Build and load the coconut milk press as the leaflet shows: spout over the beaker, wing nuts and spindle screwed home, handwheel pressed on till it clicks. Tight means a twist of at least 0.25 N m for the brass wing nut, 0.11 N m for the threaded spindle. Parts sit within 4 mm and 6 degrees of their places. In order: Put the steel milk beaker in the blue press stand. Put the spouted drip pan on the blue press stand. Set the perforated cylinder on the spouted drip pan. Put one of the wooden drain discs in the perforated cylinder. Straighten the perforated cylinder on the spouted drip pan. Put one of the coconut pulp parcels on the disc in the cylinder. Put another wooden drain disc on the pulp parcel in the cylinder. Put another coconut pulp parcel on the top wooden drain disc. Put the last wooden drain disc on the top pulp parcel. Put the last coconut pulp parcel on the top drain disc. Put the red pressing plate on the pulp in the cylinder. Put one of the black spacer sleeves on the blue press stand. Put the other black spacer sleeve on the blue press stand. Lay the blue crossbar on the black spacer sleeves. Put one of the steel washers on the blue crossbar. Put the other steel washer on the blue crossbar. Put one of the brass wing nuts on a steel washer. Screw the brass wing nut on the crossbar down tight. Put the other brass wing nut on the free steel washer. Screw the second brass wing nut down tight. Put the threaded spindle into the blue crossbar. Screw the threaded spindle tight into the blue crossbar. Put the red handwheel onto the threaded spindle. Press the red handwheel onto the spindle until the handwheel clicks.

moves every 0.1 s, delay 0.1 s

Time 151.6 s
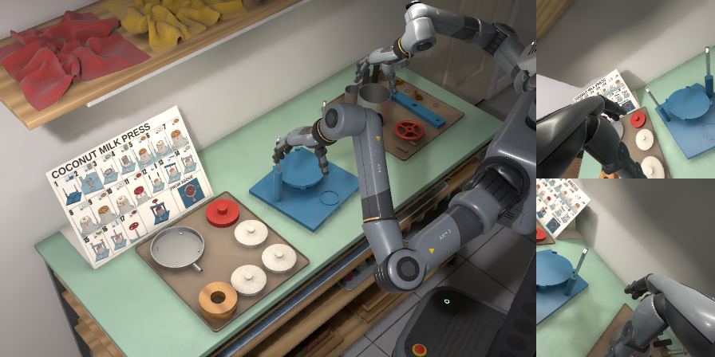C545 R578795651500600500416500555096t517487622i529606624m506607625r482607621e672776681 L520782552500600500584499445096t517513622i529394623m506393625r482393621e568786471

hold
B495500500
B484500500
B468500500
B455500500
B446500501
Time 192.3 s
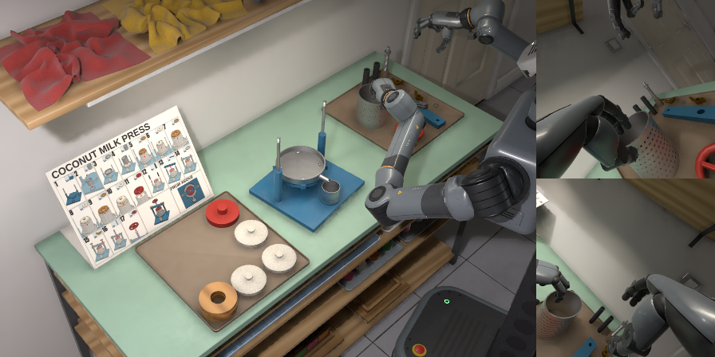C545 R625791702471594518421466551066t517505623i527588625m506588625r487540566e730804659 L588833678491589546519546413030t517477624i526430624m506430624r487460566e576818549

L500515500
L500513500
L501508500
hold
hold
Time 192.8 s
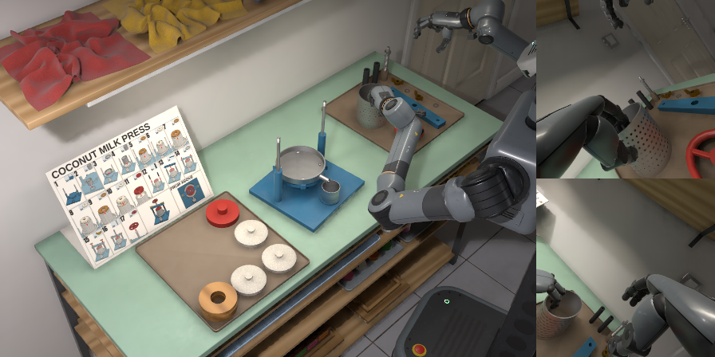C545 R625791702471594519421466551066t517505623i527588625m506588625r487540566e730804659 L589838678492589546519546413030t517477624i526430624m506430624r487460566e578820548

Lt500496500i500502500m500503500
Lt500493500i500504500m500505500
hold
Lt500495500i500504500m500505500
Lt500496500i500504500m500505500
Lt500496500i500504500m500505500
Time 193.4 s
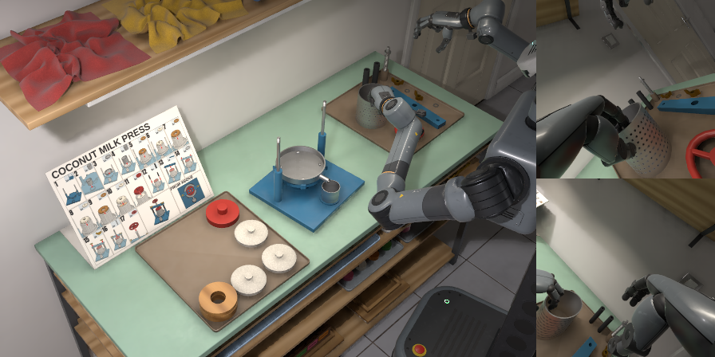C545 R625791702471594519421466551066t517505623i527588625m506588625r487540566e730804659 L589838678492589546519546413018t517469624i525435624m506436625r487460566e578820548

Lt500496500i500504500m500505500
Lt500496500i500504500m500505500
Lt500495500i500504500m500505500
Lt500497500i500504500m500505500
Lt500501500i500505500m500505500
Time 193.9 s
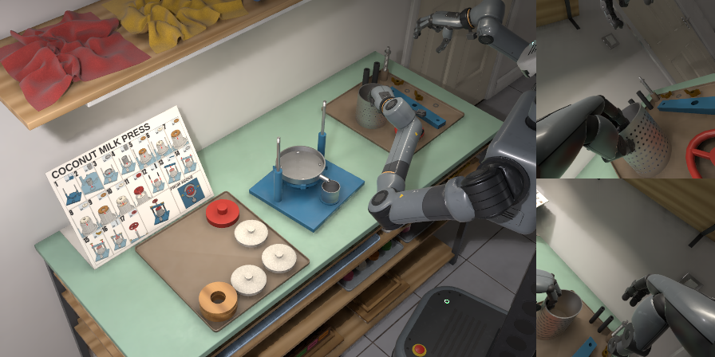C545 R625791702471594519421466551066t517505623i527588625m506588625r487540566e730804659 L589838678491589546519546413005t517464624i525441625m506444625r487460566e578820548

Li500505500m500500499
Li500505500m500500499
Lt501495499i500501500m500503499
Lt501487496i500504498m500507498r500500498
Lt502481493i499507496m500510496r500500497
Lt502480493i499509496m500510495
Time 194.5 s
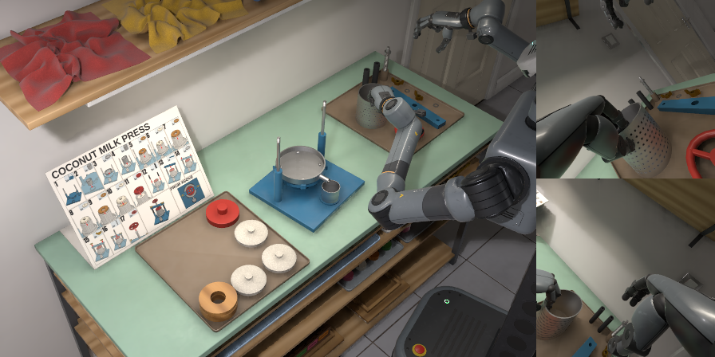C545 R625791702471594519421466551066t517505623i527588625m506588625r487540566e730804659 L589838678492589546519546413001t516464624i524446624m506446625r487460565e578820548

Li499508497m500510495r500500497
Lr500500497
hold
Lr500500497
hold
L500496499
